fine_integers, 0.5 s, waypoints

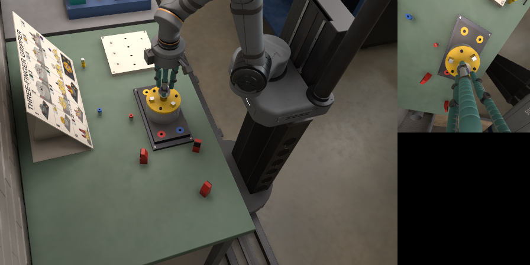R 390 -49 160, 1 0 -100, -38 -92 0, 34. Base. Camera 680 738 1138, -29 -49 -82, -93 33 12
38998,-4928,15998,-30790,6117,-73,3375,0,0,0

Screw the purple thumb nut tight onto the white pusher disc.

39033,-4998,16003,-28986,-12302,-36,3378,1,2,0
